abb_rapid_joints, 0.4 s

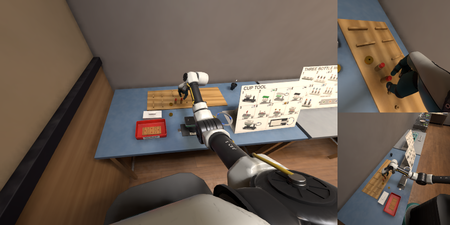R joints 45 11 60 26 -73 -30, 650 -283 86, -1 0 -100, 91 41 -1, 9, tips 15 29 124, 16 62 125, 7 43 74, -10 40 66, -22 39 59. Torso joints 444. Base. Head -15 50. Camera 68 -24 663, 62 -17 -77, -26 -97 0
MoveAbsJ [45.4,10.8,59.8,25.6,-73.5,-29.7], vmax, fine, tool0;
g_MoveTo 8.8;
Set_thumb [15.2,29.2,123.7];
Set_index [15.7,62.3,124.7];
Set_middle [6.5,43.5,73.7];
Set_ring [-9.9,40.1,65.5];
Set_little [-21.6,39.0,59.3];
Set_torso [444.4];
Set_base [0.0,0.0,0.0];
Set_head [-15.1,50.0];

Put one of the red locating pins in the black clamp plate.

MoveAbsJ [48.0,10.6,54.4,26.5,-71.2,-32.9], vmax, fine, tool0;
g_MoveTo 12.7;
Set_thumb [14.6,27.2,124.8];
Set_index [15.1,66.4,125.7];
Set_middle [6.4,43.6,73.5];
Set_ring [-9.9,40.2,65.3];
Set_little [-21.3,38.9,59.9];
Set_base [0.0,0.1,0.0];
